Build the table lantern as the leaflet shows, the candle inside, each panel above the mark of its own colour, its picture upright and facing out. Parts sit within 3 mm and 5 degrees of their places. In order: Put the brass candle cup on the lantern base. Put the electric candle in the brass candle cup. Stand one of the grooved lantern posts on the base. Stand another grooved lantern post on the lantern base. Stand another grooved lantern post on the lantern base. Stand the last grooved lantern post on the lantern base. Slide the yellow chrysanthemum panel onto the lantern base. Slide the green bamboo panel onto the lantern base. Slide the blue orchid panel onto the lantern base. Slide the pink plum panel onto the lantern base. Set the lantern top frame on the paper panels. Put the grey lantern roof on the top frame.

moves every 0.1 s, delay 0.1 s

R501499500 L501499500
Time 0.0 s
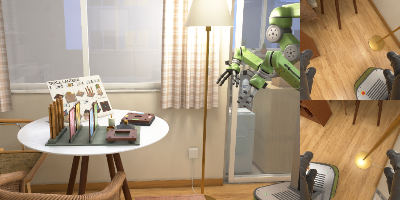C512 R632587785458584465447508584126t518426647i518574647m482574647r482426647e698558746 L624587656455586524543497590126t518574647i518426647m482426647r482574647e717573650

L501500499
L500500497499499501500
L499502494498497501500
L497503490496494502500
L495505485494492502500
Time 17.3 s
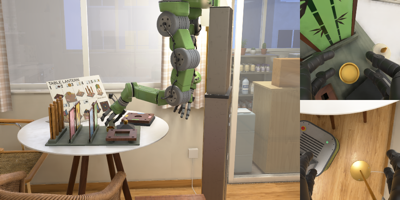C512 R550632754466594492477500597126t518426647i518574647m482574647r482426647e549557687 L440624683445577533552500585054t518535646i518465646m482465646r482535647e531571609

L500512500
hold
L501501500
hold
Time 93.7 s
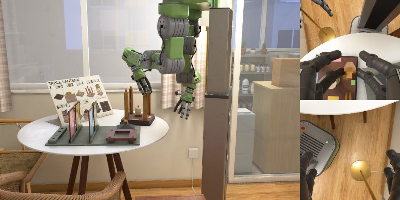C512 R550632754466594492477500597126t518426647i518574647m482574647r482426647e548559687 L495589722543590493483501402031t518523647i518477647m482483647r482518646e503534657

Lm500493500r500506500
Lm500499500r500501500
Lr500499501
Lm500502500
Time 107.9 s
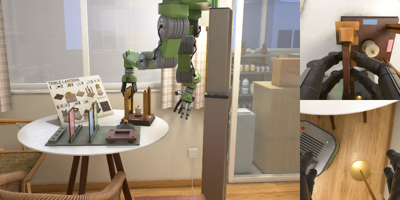C512 R550632754466594492477500597126t518426647i518574647m482574647r482426647e548558687 L466601743497600500598503479000t518505645i518491646m482492646r482506645e499537672

L501509498
hold
hold
hold
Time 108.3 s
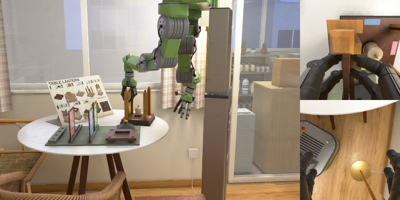C512 R550632754466594492477500597126t518426647i518574647m482574647r482426647e548558687 L466606743497600501598503479000t518505645i518491646m482492646r482506645e499538672

Lt500509500i500504496m500504496r500499498
Lt500514499i500493499m500493499r500508499
Lt500511497
Lt500514499i500492499m500492499r500508499
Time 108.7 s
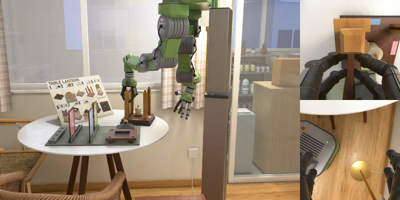C512 R550632754466594492477500597126t518426647i518574647m482574647r482426647e548558687 L466606743497600501598503479009t518514645i518490644m482490645r482510645e499539672

Lt500504502i500491501m500491501r500510502
Lt500500503i500495502m500495502r500506502
Lt500496502i500498502m500498502r500502502
Li500501502
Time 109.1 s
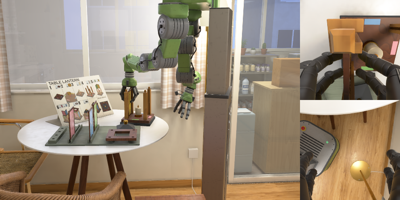C512 R550632754466594492477500597126t518426647i518574647m482574647r482426647e548558687 L466606743497600501598503479024t518520646i518481645m482481646r482519646e499539672

hold
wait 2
Re500499500 L501494499t500499500i500501500m500501500r500499500e500502500
L501487499t500496499i500508497m500507498r500493498
L501475499t500499501i500501500m500501500r500499500
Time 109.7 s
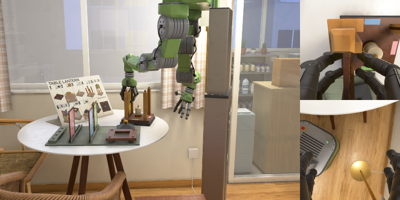C512 R550632754467594492477500597126t518426647i518574647m482574647r482426647e548558687 L466605743497600501598503479020t518518646i518482647m482482646r482518647e499539671

L500465499t500496499i500508498m500507498r500492498
L499456497t500501501i500497501m500497501r500502501
L497452494499499500500
L491456487499498500500e495483495
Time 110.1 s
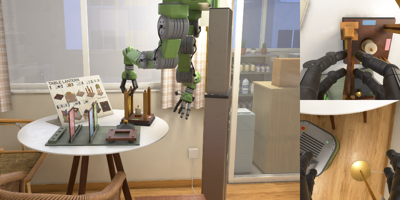C512 R550632754466594492477500597126t518426647i518574647m482574647r482426647e548558687 L465592742496600501598504478011t518515646i518488645m482487645r482513645e499535671

L485465478500498499500m500498501e493490490
Re500503499 L478478468500497499500e491496483
L472488461499496499500r500501500e490500478
L469499456499495499500e489506477
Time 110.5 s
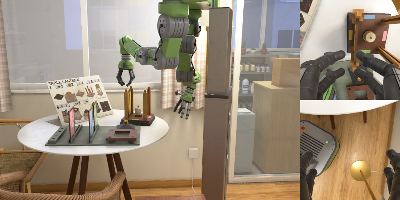C512 R550632754466594492477500597126t518426647i518574647m482574647r482426647e548557687 L460577735497600502598504481017t518517647i518484646m482483647r482516647e497530667

L468503455499495499500e489508477
L468508454499495499500e489510477
L468508455499495499500e489508478
L468510455499495499500e489508478
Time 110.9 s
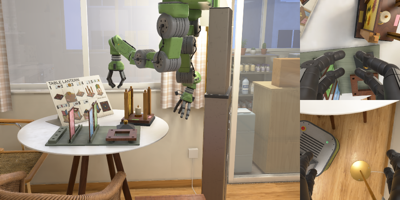C512 R550632754466594492477500597126t518426647i518574647m482574647r482426647e548558687 L447578717498600501599502488017t518517647i518484646m482483647r482517647e493534656

L468511456499495499500e490509480
Re500501500 L468512455499495500500e489510481
Re500499500 L468512456500496500500e489510482
Re500497500 L472511461500496500500e489508484
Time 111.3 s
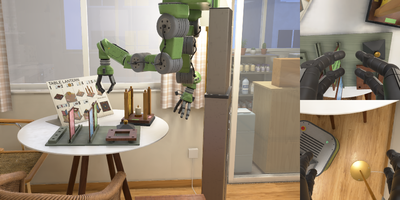C512 R550632754466594492477500597126t518426647i518574647m482574647r482426647e548558687 L433583699499600500600501495017t518517647i518484646m482483647r482517647e489537648

L477513466499496499500
L483511476
L490510484
L496504493500499501500
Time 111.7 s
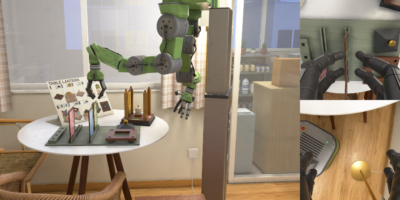C512 R550632754466594492477500597126t518426647i518574647m482574647r482426647e548558687 L423588685501600500600499500017t518517647i518484646m482483647r482517647e485540642

L500501497
hold
hold
hold
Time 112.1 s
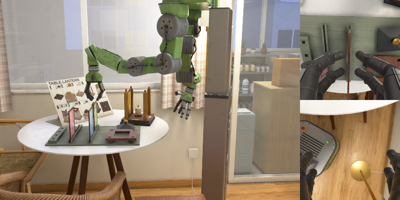C512 R550632754466594492477500597126t518426647i518574647m482574647r482426647e548558687 L422589683500600500600500501017t518517647i518484646m482483647r482517647e485541641

hold
L501500500
L501500501
hold
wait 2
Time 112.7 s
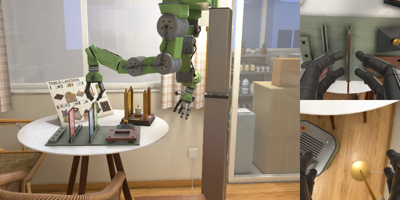C512 R550632754467594492477500597126t518426647i518574647m482574647r482426647e548558687 L422590684500600500600500501017t518517647i518484646m482483647r482517647e485541642

L500505499
L499512499
Re500504499 L499521498e499503500
L500527499
L501530499
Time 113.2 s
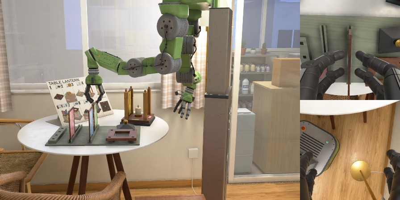C512 R550632754466594492477500597126t518426647i518574647m482574647r482426647e548558687 L421594683501600500600499501017t518517647i518484646m482483647r482517647e485542641

L501529499
L501525499
L501521499
L501514500
